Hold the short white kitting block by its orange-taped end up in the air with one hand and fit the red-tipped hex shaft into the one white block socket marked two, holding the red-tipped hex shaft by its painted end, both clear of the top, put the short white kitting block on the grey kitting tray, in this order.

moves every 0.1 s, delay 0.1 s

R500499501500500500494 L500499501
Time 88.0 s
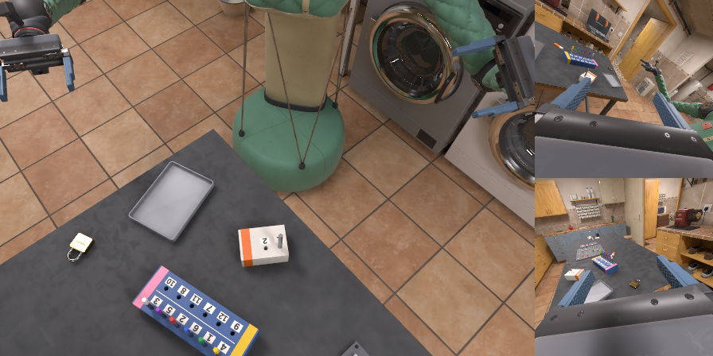C560 R388654389530507405406489469110e348707551 L589642383403507478477463590110e669730477

R504500499500499501500
R510503496501497501500
R519508490503493503500
R529512483504489504500
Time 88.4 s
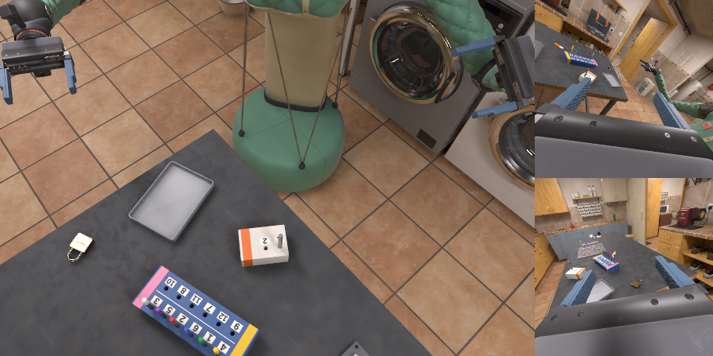C560 R391656387533509406407488466104e348707550 L589642383403507478476463590110e669730477

R537516478505486506500
R543520475506483506500
R546521474506482507500
R547521474506482507500
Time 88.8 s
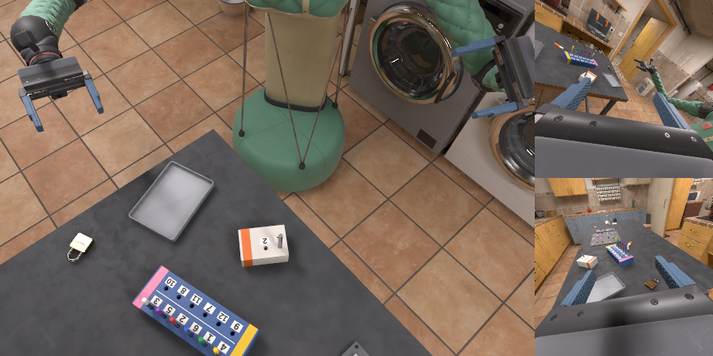C560 R406663378550518416417485447104e346704537 L588642383403507478477463590110e669730477

R548522473506482508500
R546521474507482507500
R545521475507482507500
R545521475506482507500
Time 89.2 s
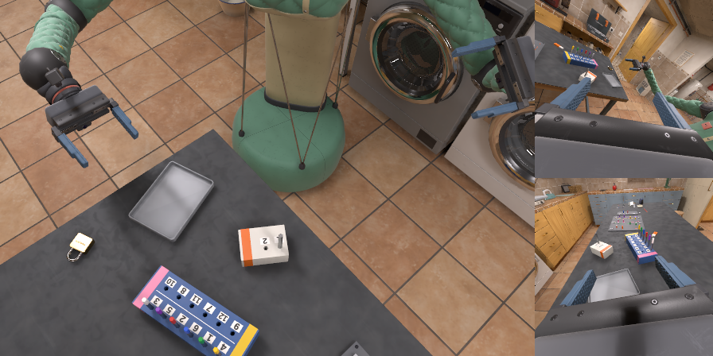C560 R425673366567532433435483426104e352707515 L589642383403507478477463590110e669730477

R544521475506483507500
R543521475506483507500e530502441
R544521475507482507500e533500440
R543521475506483507500
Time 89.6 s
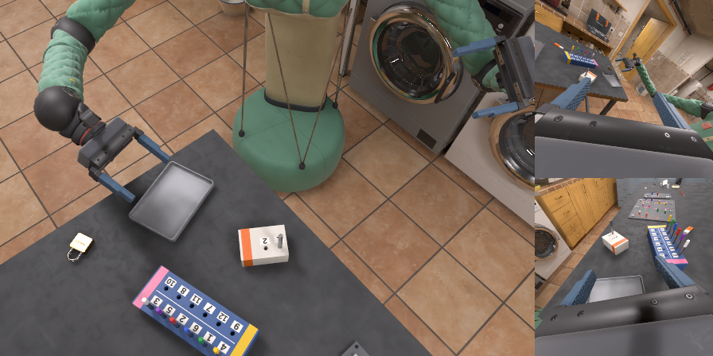C560 R444682355578544455457485411104e361708492 L589642383403507478477463590110e669730478

R543520475506483508500
R542521476506483508500
R542520476506482507500
R541521476506483507500
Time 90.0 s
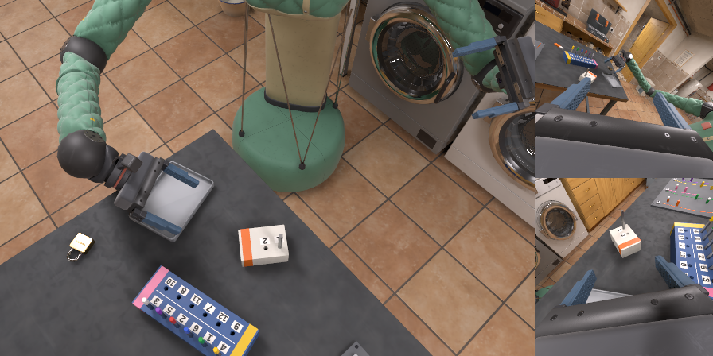C560 R462692344581555480483490402104e375705469 L589643383403507478477463590110e669730478

R538519477506484507500
R535517479505485507500
R527513483504488505500
R519509489503492504500
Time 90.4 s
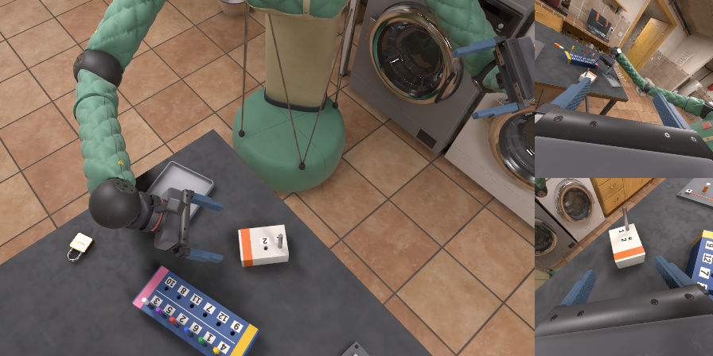C560 R477700334578563503506498400104e390698449 L589643383403507478477463590110e669730478

R510505495502496502500
R502500499500499501500
hold
R499498501
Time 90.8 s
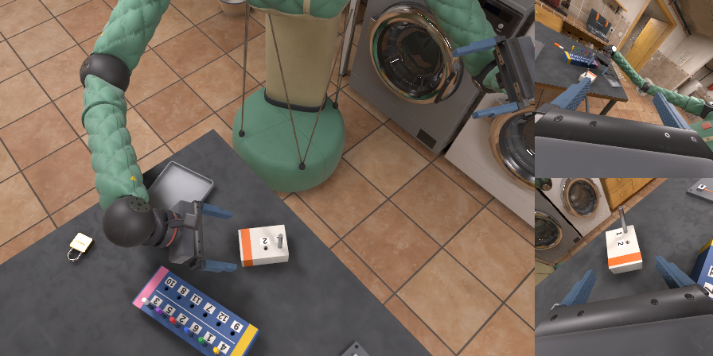C560 R481702332576565509512500401104e397695443 L589642383403507478477463590110e669730478

hold
hold
hold
R499497502 L499498502
R498497503
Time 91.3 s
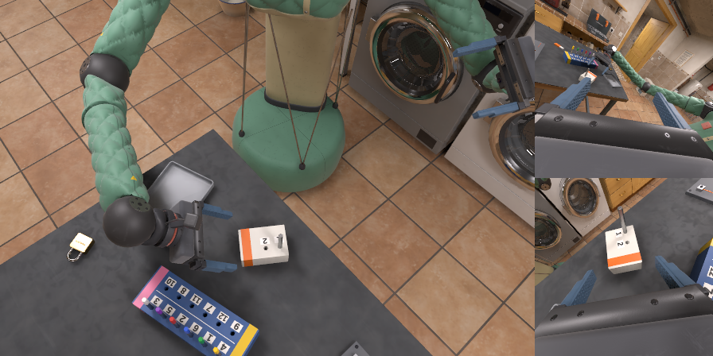C560 R481702331576565509511500401104e397695443 L589643383403507478476463590110e669730478

hold
hold
hold
R502503501
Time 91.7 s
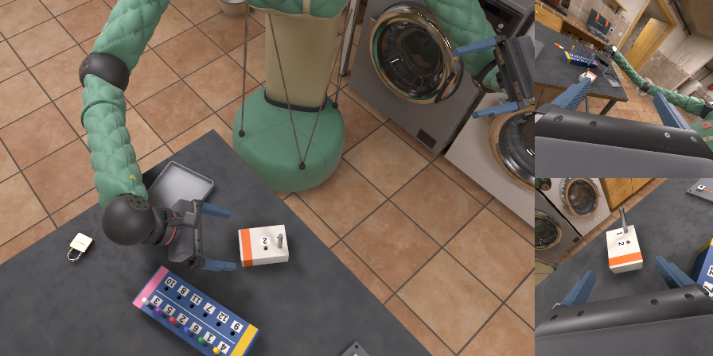C560 R481702332576565509511500401104e397695443 L589642383403507478477463590110e669730478

R505509501
R510516502500499500500 L499498501
R514520502
R519520503
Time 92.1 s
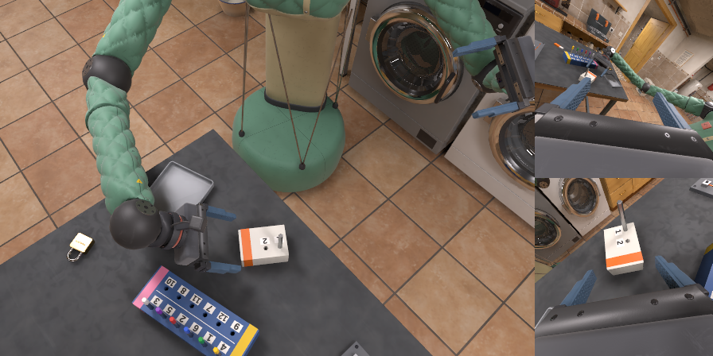C560 R484707332576565509512500401104e398697443 L589642383403507478477463590110e669730478

R519517503
R516513503
R511509503
hold
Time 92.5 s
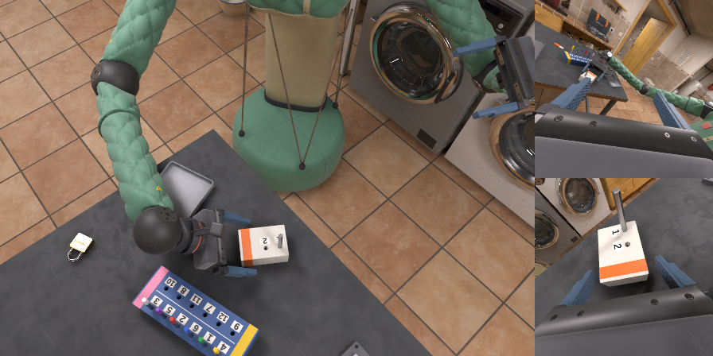C560 R491714332576565509512500401104e402700443 L589642383403507478477463590110e669730477

hold
R499498501
R500498501500500500460
R500498501500500500460
R499498501500500500460
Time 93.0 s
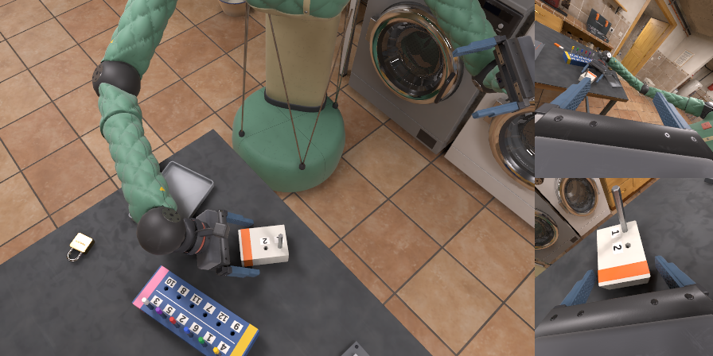C560 R492715333576565509512500401104e403701443 L589642383403507478477463590110e669730477

R499499501500500500460
R499499501500500500460
R500498501500500500490e508502497
R500498501500500500490
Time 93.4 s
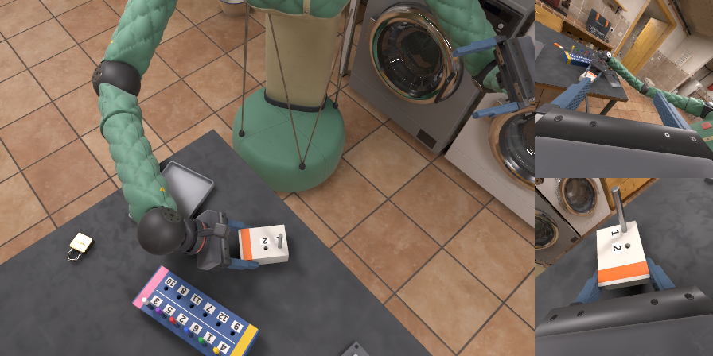C560 R492715333576565510512500401070e403701443 L589642383403507478477463590110e669730477

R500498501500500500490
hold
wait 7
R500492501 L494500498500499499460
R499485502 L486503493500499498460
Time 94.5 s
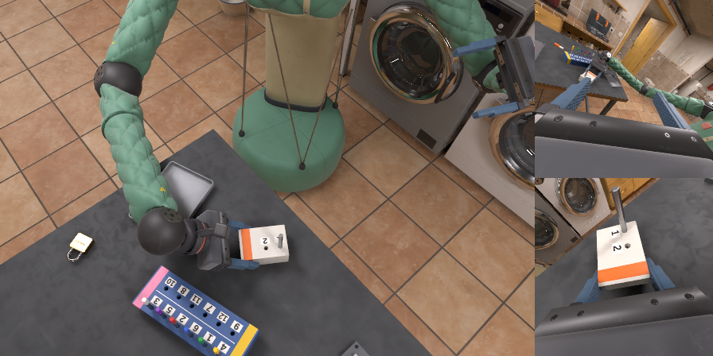C560 R492715333576565510512500401070e403702443 L589642383403507478477463590110e669730477

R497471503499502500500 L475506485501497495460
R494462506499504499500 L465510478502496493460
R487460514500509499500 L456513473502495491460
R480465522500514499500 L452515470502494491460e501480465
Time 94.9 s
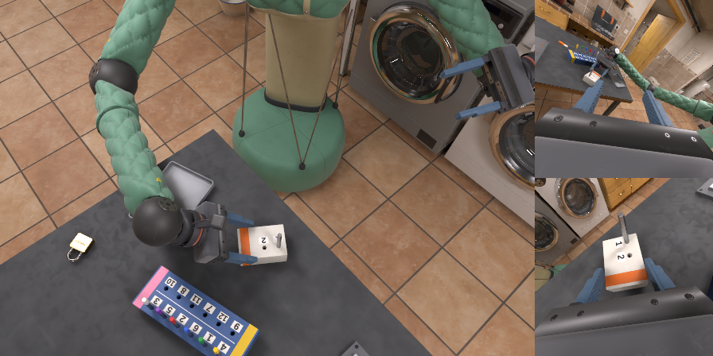C560 R491705333576565507509500400070e400699443 L580645377404513475471463588065e671726472

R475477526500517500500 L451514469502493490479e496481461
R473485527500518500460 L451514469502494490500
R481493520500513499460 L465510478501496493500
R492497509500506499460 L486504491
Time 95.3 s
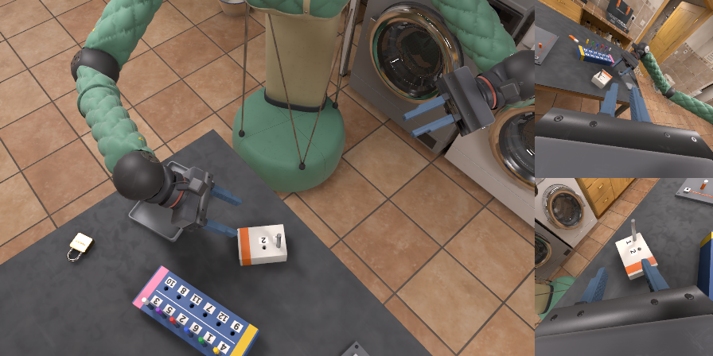C560 R482695343575565490487500401060e386700454 L560652364409527468460465585022e671717457

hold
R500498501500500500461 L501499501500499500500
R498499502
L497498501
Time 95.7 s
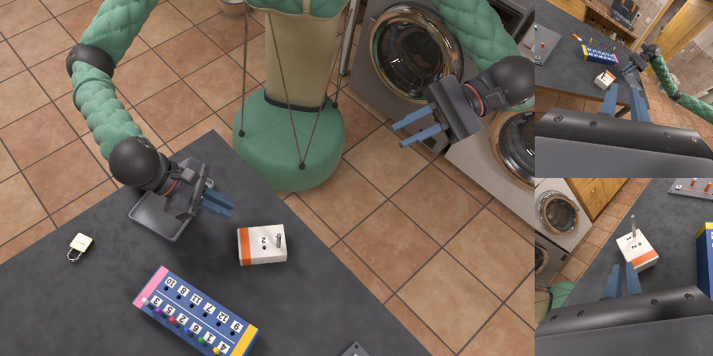C560 R481695345575565486482500402000e383701457 L557654361410529466458466584022e670716455

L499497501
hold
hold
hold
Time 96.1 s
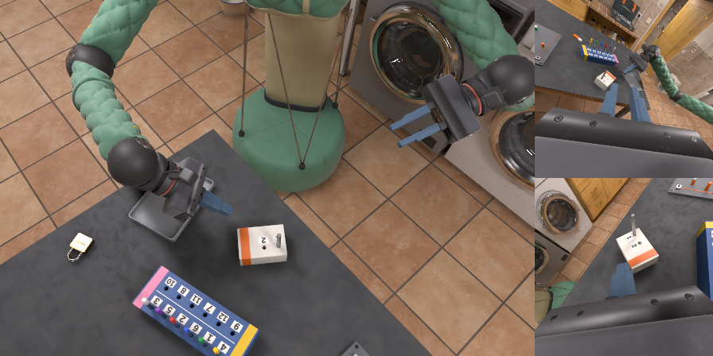C560 R480695345575565486482500402000e383701458 L557653361411529466457466584022e670716455

R499500498500498500540
R499503494500496500540
R500508487500491500540
R501513482500487500540
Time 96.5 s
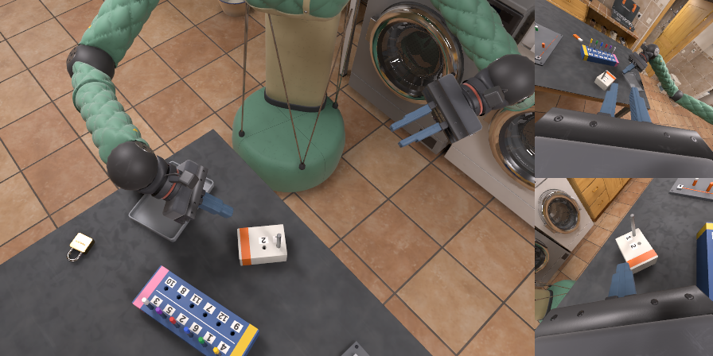C560 R480696343575565488485500401005e384701456 L557653361411529466457466584022e670716455

R502514478500485500540
R501514479500486500540
R500509484500490500538
R499506491500494500500
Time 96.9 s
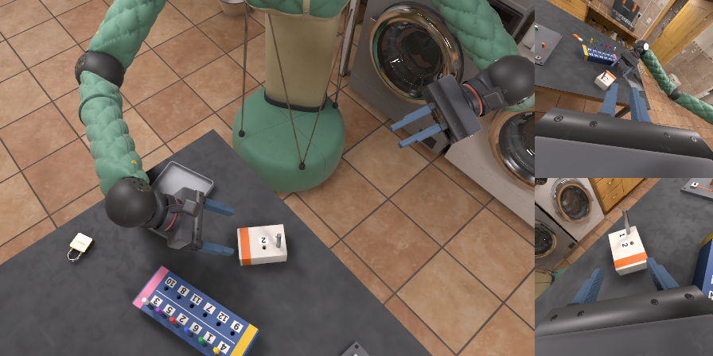C560 R481702335576564503504500400086e393698447 L557653361411529466457466584022e670716455

R499501497499497500500
hold
R499498501
hold
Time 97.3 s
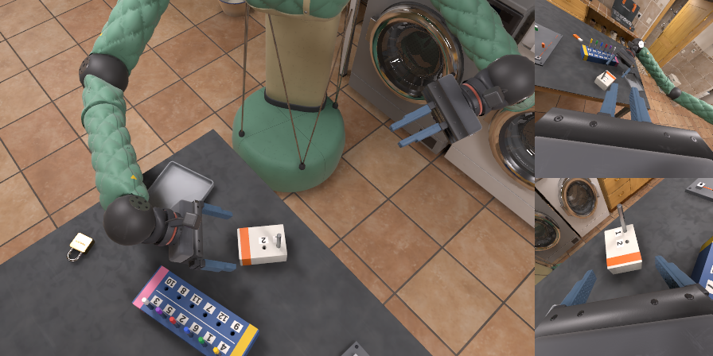C560 R481703332576564507510500400104e396696444 L557653361411529466457466584022e670716455

hold
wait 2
R499499501
hold
hold
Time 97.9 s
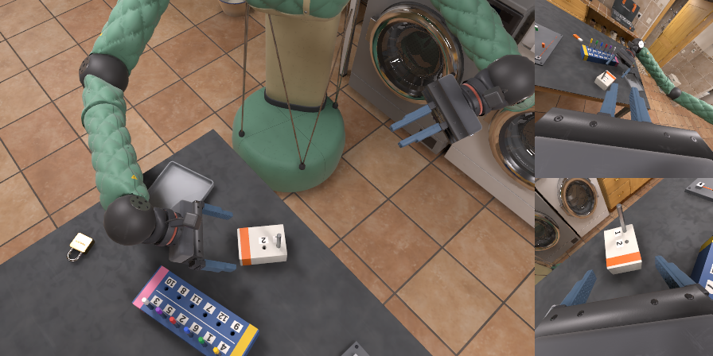C560 R481704332576564507510500400104e396696444 L557653361411529466457466584022e670716455

hold
R501502502
R504507503
R510513503
R514516503
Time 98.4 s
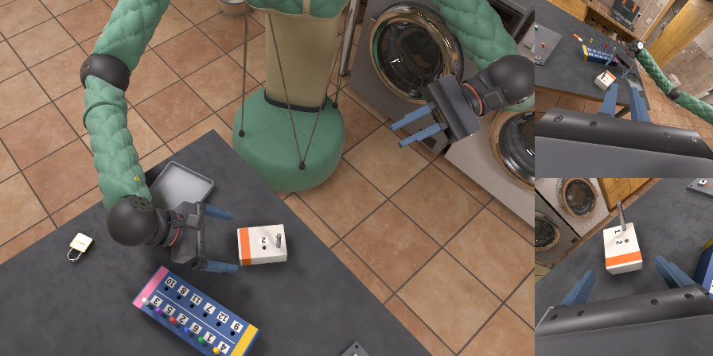C560 R482706332576564507510500400104e396697444 L557653361411529466457466584022e670716455

R517517504
R518516504
R515512503500500500500
R510508502
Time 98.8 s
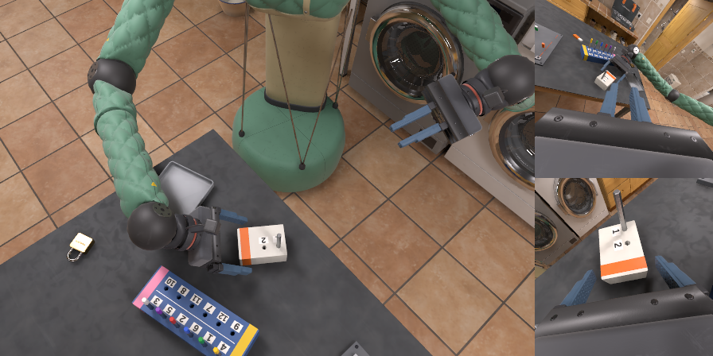C560 R489713333576564507510500400104e400701445 L557653361411529466457466584022e670716455

R504502502
hold
hold
R499499501500500500460
R500499501500500500460
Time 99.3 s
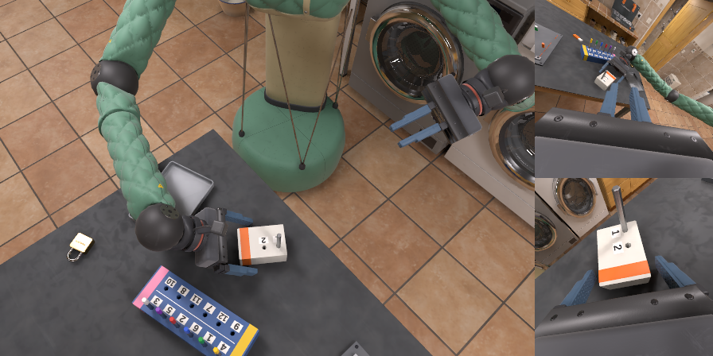C560 R491715333576565507510500400104e401702444 L557653361411529466457466584022e670716455

R500498501500500500460
R500498501500500500460
R499498501500500500460
R499498501500500500490
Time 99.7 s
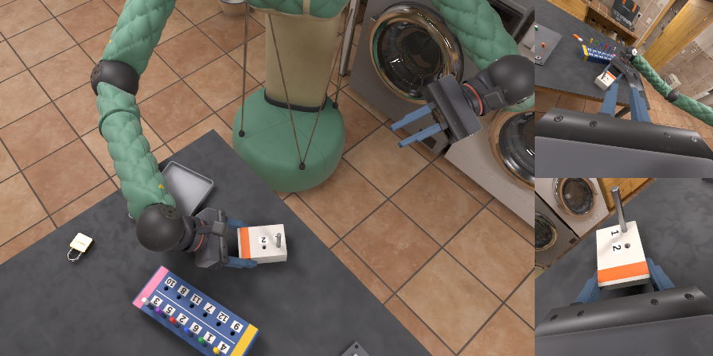C560 R491715333576565508510500400070e401702444 L557653361411529466457466584022e670716455

R499498501500500500490
R499498501500500500490
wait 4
R499493501 L494500498500499499500
R499485501 L487502493500499498500
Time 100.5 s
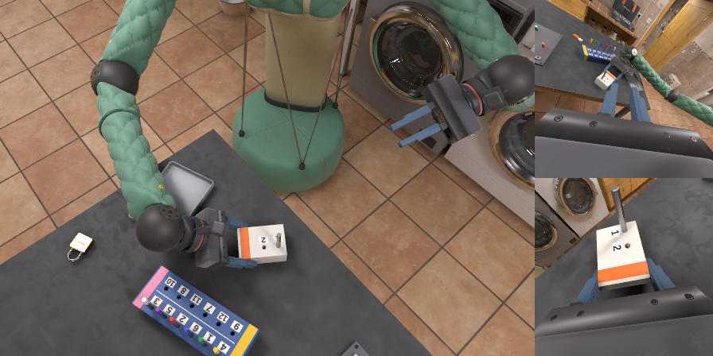C560 R491715333576565508510500400070e401702444 L557653361411529466457466584022e670716455

R497471502500501500500 L476506486501497495500
R493461505500503499500 L467510480502496493500
R482458510499509499500 L458512475502495492500
R471463515500514499500e473500518 L453513471502495491500e462498456
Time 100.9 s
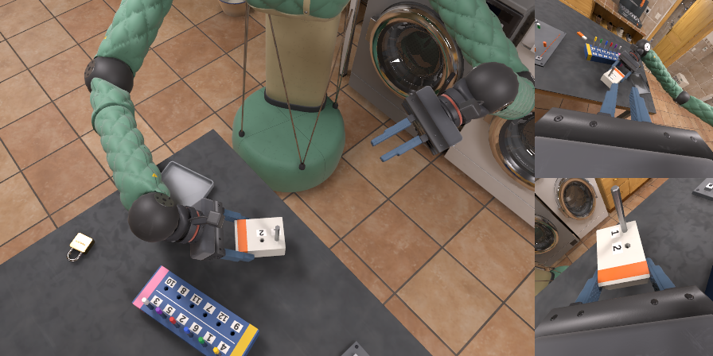C560 R490704334576565505507500400070e399698444 L546657354414536463451467581022e666713447

R463474519500517499500 L452514470501494490500e456499456
R462485520500518499500 L453513470501494490500
R461491520500519499500 L453514470502494491500
R463493520500519499500 L455514470502494491500
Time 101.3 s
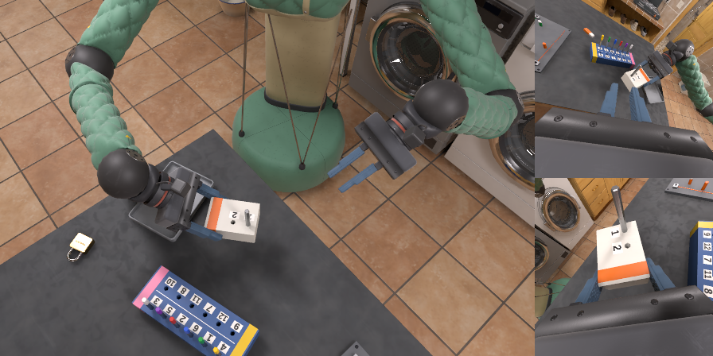C560 R475695341575565486482500402070e384699455 L527663341423548457441473576022e651712430

R462493520500519500500 L454515470502494490500
R461493520500519500500 L454514470502494490500
R460492520499519499500 L453514470502494491500
R461493520499518499500 L454514470502494491500
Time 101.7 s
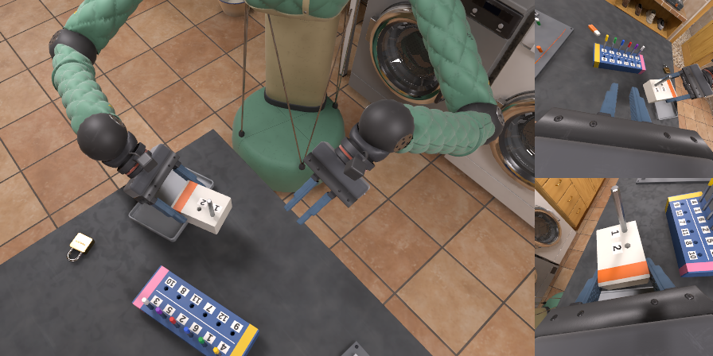C560 R460693349568565466456500410070e369700471 L508670329433558454432479570022e632709415

R464493519500517499500 L454514470502494491500
R468494516500515500500 L454514470502494490500
R477495512500511500500 L455514470502494490500e442487476
R486496508499507500500 L455513470501494491500
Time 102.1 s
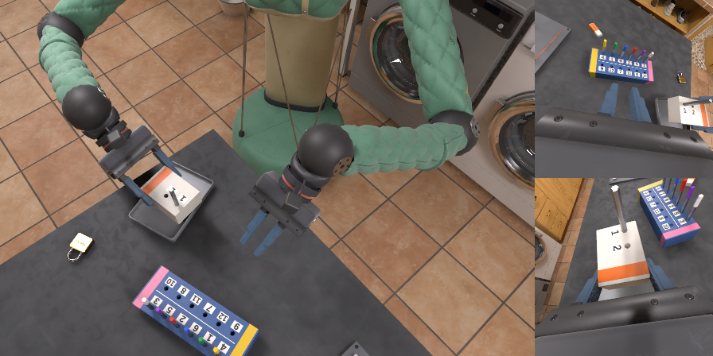C560 R445691356559565451436500423070e358698486 L489676316446568451425486564022e612704404

R495497505 L456514470501494491500
L457514470502494491500
L460512473502494491500
L463511476501495492500
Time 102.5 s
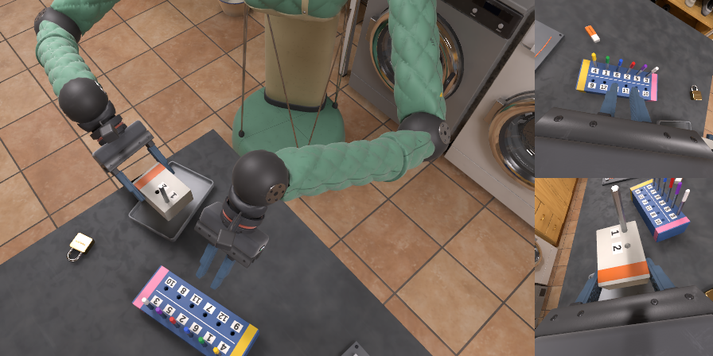C560 R442691357557565449433500426070e356698490 L471683303459575449419495558022e591696396

L474507483501496495500
L484504489501497497500
L494501495
hold
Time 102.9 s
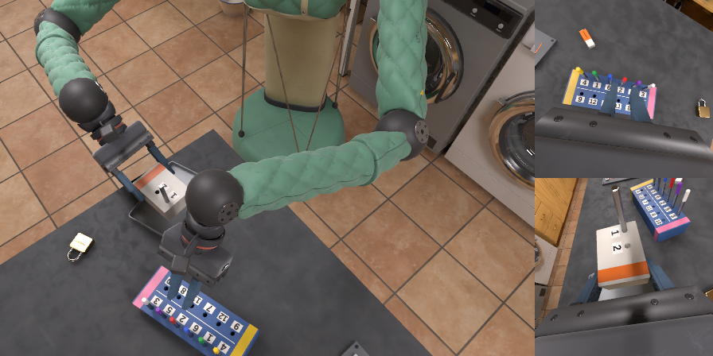C560 R442691357557565449433500426070e356698490 L460686296467579448416500554022e576689392

hold
hold
hold
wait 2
R503498500 L503497502
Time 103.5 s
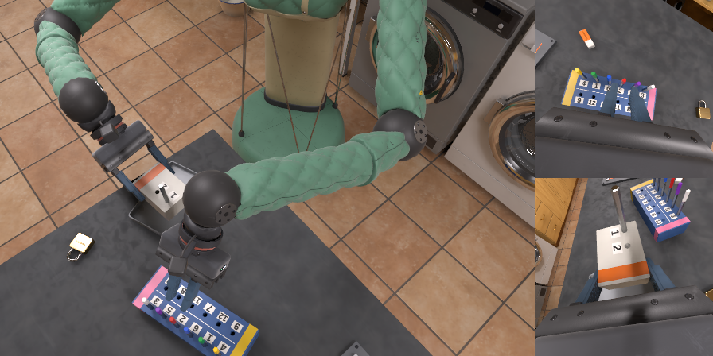C560 R442691357557565449433500426070e356698490 L460686296467579448415500553022e575689392

hold
R503497501 L502497501
hold
hold
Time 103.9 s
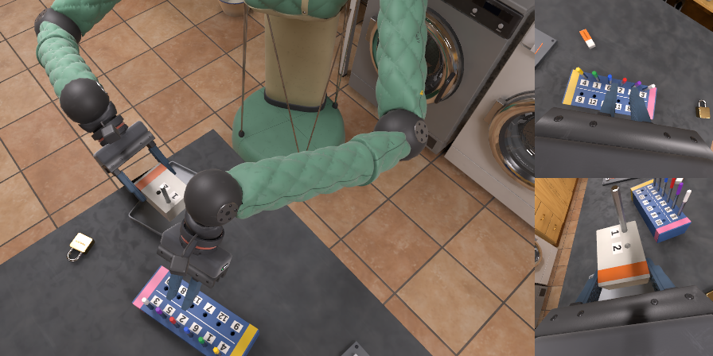C560 R443691357557565449433500426070e356698490 L460686296467579448415500553022e575689392

L499504498
L496510495
L493518490
L492521487
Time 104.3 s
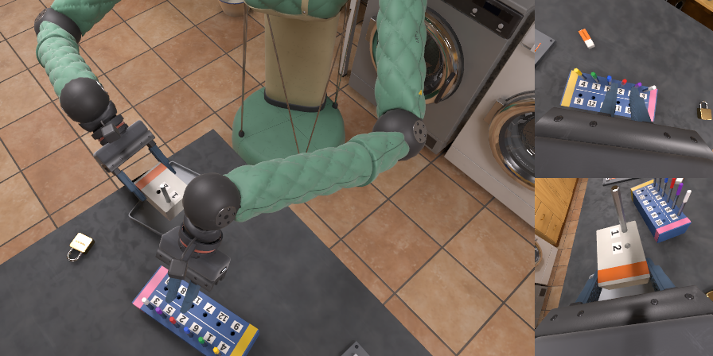C560 R443691357557565449433500426070e356698490 L460688295467579448415500553022e574689392

L493520488
L495513491499500500500
L498506496
hold
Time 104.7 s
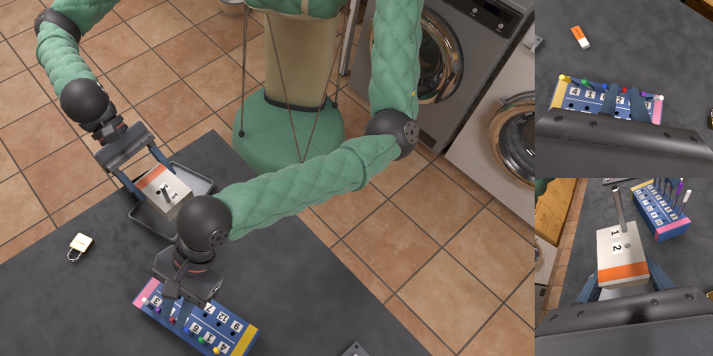C560 R443691357557565449433500426070e356698490 L456696290467579448415500553022e570690393

hold
L501498501500500500478
hold
hold
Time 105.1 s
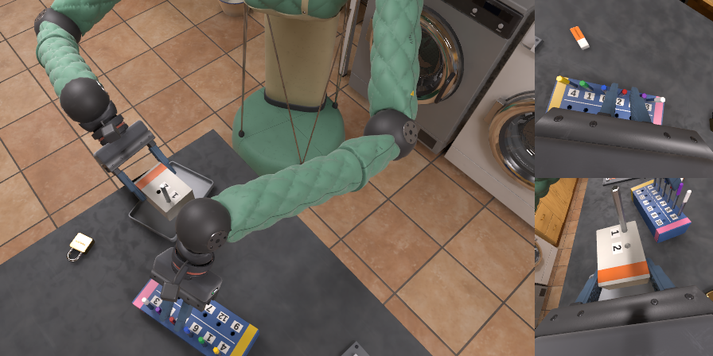C560 R443691357557565449433500426070e356698490 L456697290467579448415500553014e570690393

hold
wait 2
L501491501
L501483501e490494498
L501473501e489489496
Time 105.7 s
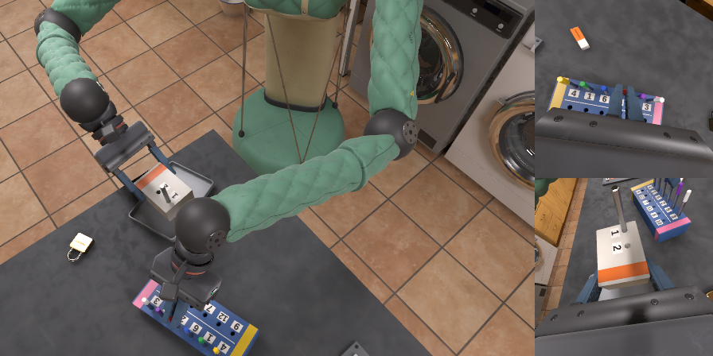C560 R443691357557565449433500426070e356698490 L456695290468579448415501553007e570690393

L501466501e489485495
L502454501e489477492
L501447503500501500500e489473491
L499444512500504500500e491475492
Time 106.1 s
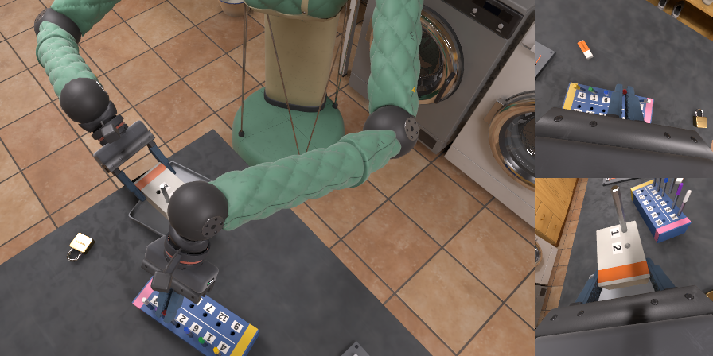C560 R443691357557565449433500426070e356698490 L456680290467579448416500553007e568684391

Re506506496 L496448524500509500500e495481494
L493456538500514500500e500491497
L491466549500518500500
R501497500500501500500 L490475555501520501500
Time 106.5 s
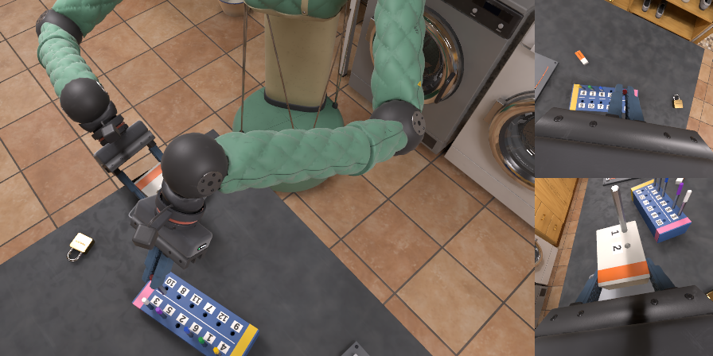C560 R443691357557565449433500426070e357699490 L453661301460579453424501565007e569677388

L490476556501521501500
R501498501 L490477557501521500500
L489477558500522500500e496504502
L489479558500522500500e493506503
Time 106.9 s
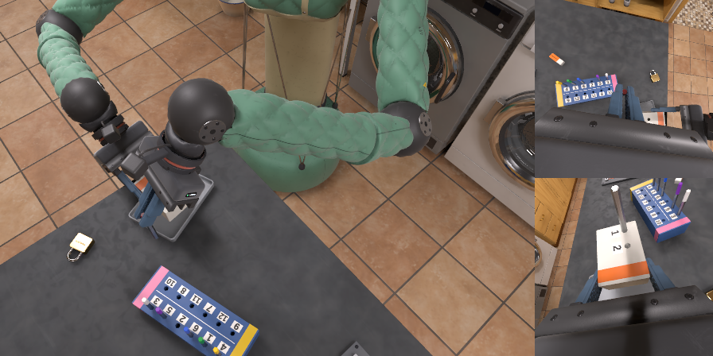C560 R443691357556565449433500426070e357699490 L449652324449579466445501584007e572678388

L490485557501522500500
L491494552501520500500
L493507544501518501500
L496524528501513501500
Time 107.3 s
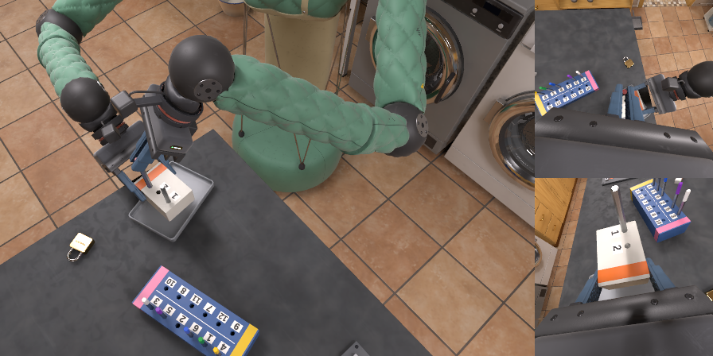C560 R443691357556565449433500426070e357699490 L445648345441579482471501596007e571680389

L499536514501509500500e503527510
L501533504
L501522502500502500500
L501509501
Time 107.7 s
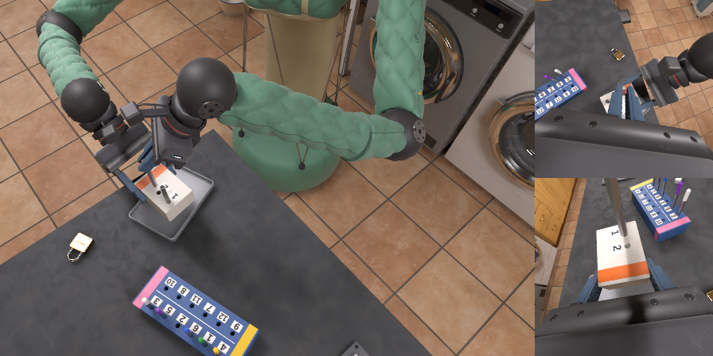C560 R443691357556565449433500426070e357699490 L444660350439579489482500598007e573688392

hold
hold
hold
L501499501
L502501501
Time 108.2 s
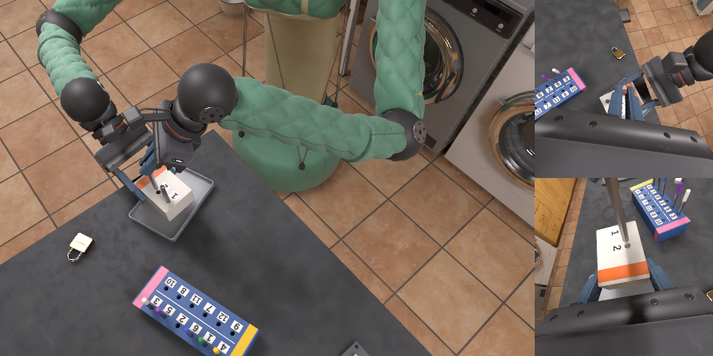C560 R443691357556565449433500426070e357699490 L444662350439579489483500598007e574690392

L502503501500501501500
L502504500
L502504500
L502504501501500500500
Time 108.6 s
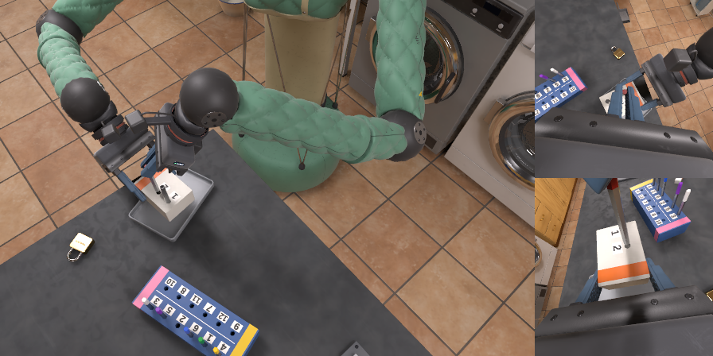C560 R443691357556565449433500426070e357699490 L444664350439578490483500599007e575691393

L501503501
L501504501500500500500
L501504501
L502504501
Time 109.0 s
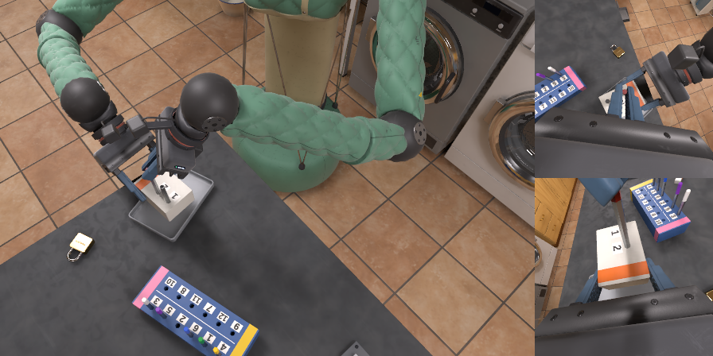C560 R443691357556565449433500426070e357699490 L444666350439578490483499599007e575692393

L502504501
L501504501
L501504501
L501503501
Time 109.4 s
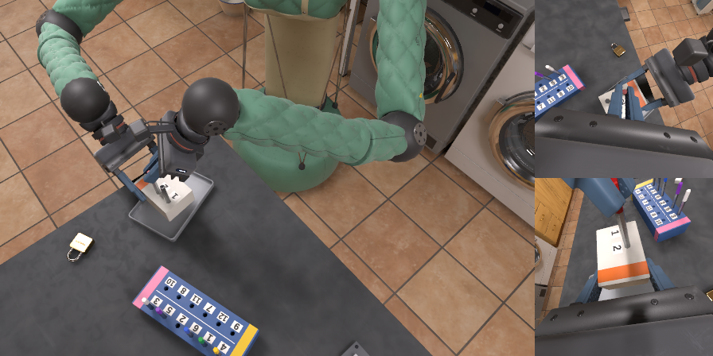C560 R443691357556565449433500426070e357699490 L444669350439579490483499599007e576694394

L502503501
L502503501
L501504501
L501504501
